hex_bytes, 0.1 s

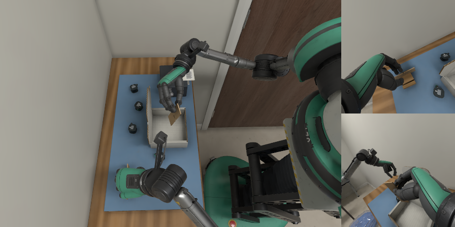R 19 601 369, 17 51 -84, -89 -29 -35, 0, tips 16 40 124, 24 54 125, 6 52 125, -10 43 56, -22 42 51. L -103 667 170, 0 97 26, 100 0 2, 16, tips 14 -31 124, 24 -62 125, 7 -62 125, -10 -40 66, -21 -39 60. Base. Camera 799, 1 87 50, 100 -1 0

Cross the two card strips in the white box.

7BC7D27CD856779756FF38008008008008008008008008008008008008008008007CE79385F7F57457FED65800800800800800800800800800800800800800800800800800800
